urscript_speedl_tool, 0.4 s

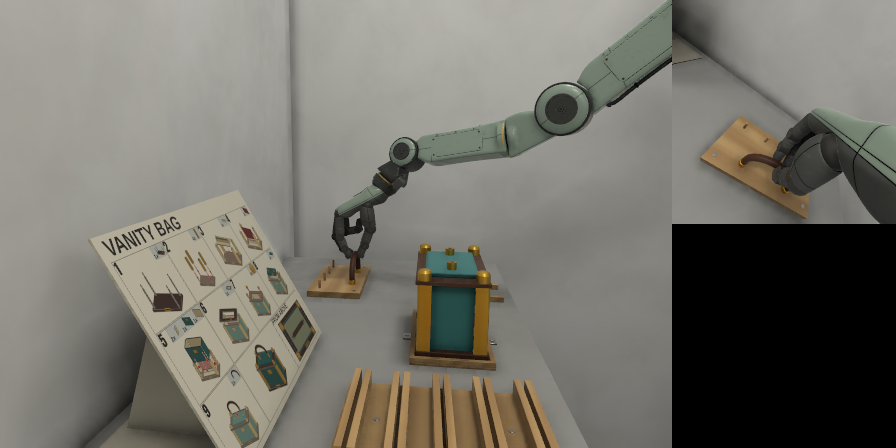R 41 291 1212, 0 100 0, -98 0 21, 8, tips 20 41 148, 30 67 150, 8 68 150, -14 48 76. Base. Camera 373, 0 18 98, 100 1 0

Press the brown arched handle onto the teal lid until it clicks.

speedl(in_tool([0.022, -0.016, -0.129, 0.00, 0.00, 0.00]), a=5)
rq_move(255)
set_thumb([0.000, 0.000, 0.000])
set_index([0.001, -0.002, -0.003])
set_middle([0.000, 0.000, 0.000])
set_ring([0.000, 0.003, -0.006])
set_base([0.000, 0.000, 0.000])
